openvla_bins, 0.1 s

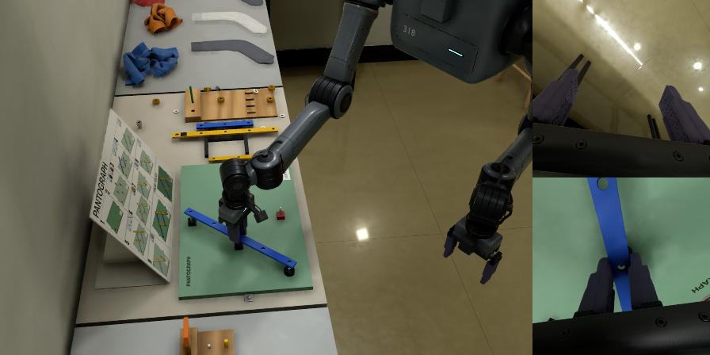R -75 150 1550, 0 73 68, -55 57 -61, 21. L 477 206 1391, 0 74 67, 65 51 -56, 94. Base. Camera 1220, 0 -74 -67

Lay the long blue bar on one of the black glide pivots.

128 130 130 128 128 128 0 128 128 128 128 128 128 255 128 128 128
